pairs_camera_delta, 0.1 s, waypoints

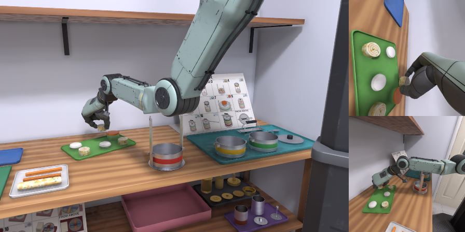R -312 41 1176, 13 65 75, -97 -7 22, 17, tips 20 31 149, 20 81 150, 8 53 81, -14 50 72. Base. Camera 433, 1 -97 -26

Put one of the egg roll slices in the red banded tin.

position x=+81 y=-23 z=-37 rotation rx=-0.1 ry=-7.9 rz=-2.4 grip=-14 thumb thumb_x=+1 thumb_y=+5 thumb_z=-1 index index_x=+1 index_y=-5 index_z=-1 middle middle_x=+0 middle_y=+0 middle_z=+0 ring ring_x=+0 ring_y=+0 ring_z=+0
